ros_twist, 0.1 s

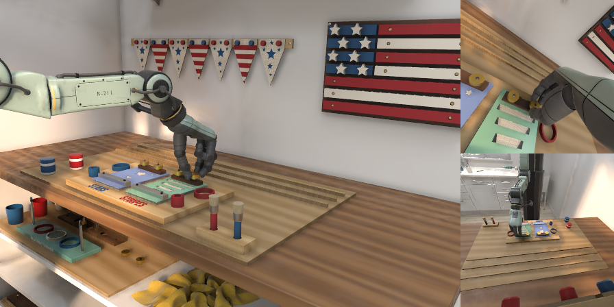R 585 138 69, 3 1 -100, 97 25 3, 17, tips 19 39 148, 31 74 150, 8 74 149, -13 51 68. Base. Camera 192 -825 380, 45 86 -24, 89 -46 2

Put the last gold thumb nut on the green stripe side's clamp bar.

twist: {linear: {x: -0.002, y: 0.004, z: 0.001}, angular: {x: 0.00, y: 0.01, z: -0.87}}
gripper: {position: 0.002}
thumb: {thumb_x: 0.000, thumb_y: 0.000, thumb_z: 0.000}
index: {index_x: 0.000, index_y: 0.000, index_z: 0.000}
middle: {middle_x: 0.000, middle_y: 0.000, middle_z: 0.000}
ring: {ring_x: 0.000, ring_y: 0.000, ring_z: 0.000}
cmd_vel: {linear: {x: 0.000, y: 0.000}, angular: {z: 0.00}}
